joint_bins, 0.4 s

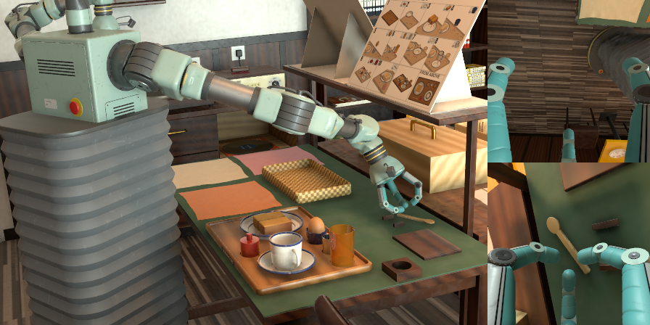R joints 50 61 -68 60 -157 79 67, 476 -693 30, 7 -53 -84, -16 83 -54, 25, tips 0 -21 133, 18 11 132, -18 10 132. L joints 113 65 -86 114 -123 139 -91, 392 343 389, 0 0 -100, 0 -100 0, 142, tips 0 82 147, 71 -41 147, -71 -41 147. Torso joints 410. Base. Camera -1070 -1406 702, 74 60 -30, 62 -78 -6

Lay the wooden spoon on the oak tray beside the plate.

128 124 131 118 132 126 129 46 128 128 128 128 128 128 128 128 128 128 128 128 128 128 128 128 255 128 128 128 128 128 128 128 128 128 128 128 128 128
